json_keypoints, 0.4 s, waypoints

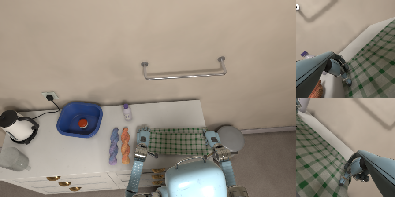R 447 -234 838, 5 0 -100, 100 8 5, 22, tips 16 57 128, 16 121 128, 6 69 82, -9 63 71, -21 61 63. L 484 154 839, 4 -1 -100, -99 16 -5, 42, tips 16 -61 128, 25 -118 127, 7 -121 127, -11 -115 122, -28 -118 106. Camera -44 156 2232, 52 -2 -86, -7 -100 -2
{"right": {"points": [441.5, -233.9, 958.4, 426.2, -235.5, 837.5, 467.6, -232.1, 839.4], "thumb": [16.1, 56.8, 127.6], "index": [16.4, 121.1, 128.1], "middle": [6.5, 68.6, 82.2], "ring": [-9.4, 62.6, 71.2], "little": [-20.7, 60.5, 62.6]}, "left": {"points": [478.3, 155.6, 958.6, 453.1, 159.5, 837.3, 514.2, 149.3, 840.1], "thumb": [16.1, -61.1, 127.5], "index": [25.0, -118.3, 127.4], "middle": [6.6, -120.8, 127.1], "ring": [-11.3, -115.4, 122.5], "little": [-27.6, -117.8, 106.4]}}

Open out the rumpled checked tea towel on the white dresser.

{"right": {"points": [445.9, -234.1, 956.2, 425.0, -236.2, 835.2, 477.2, -231.9, 837.5], "thumb": [14.9, 48.1, 127.7], "index": [16.3, 128.9, 127.8], "middle": [6.6, 68.5, 80.9], "ring": [-10.0, 62.8, 71.2], "little": [-20.0, 60.4, 62.9]}, "left": {"points": [483.2, 154.7, 956.1, 451.9, 159.5, 834.5, 525.4, 147.3, 838.0], "thumb": [16.0, -50.1, 127.5], "index": [25.0, -126.4, 127.4], "middle": [6.6, -126.2, 127.1], "ring": [-11.3, -127.0, 122.6], "little": [-27.6, -129.8, 106.5]}}
